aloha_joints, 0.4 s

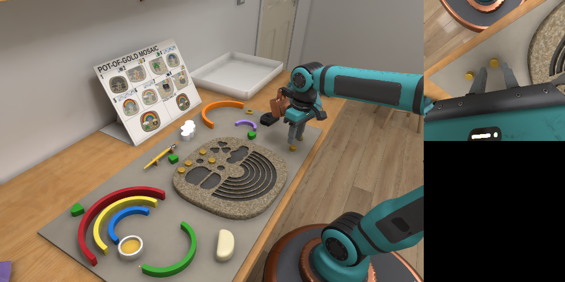R joints 4 -30 133 1 77 -5, 345 -20 60, 0 1 -100, -1 100 1, 35. Camera -124 783 645, 61 -55 -57, -65 -76 2
[0.076, -0.531, 2.316, 0.009, 1.352, -0.087, 0.31]

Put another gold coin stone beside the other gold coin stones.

[0.075, -0.522, 2.359, 0.009, 1.300, -0.087, 0.31]
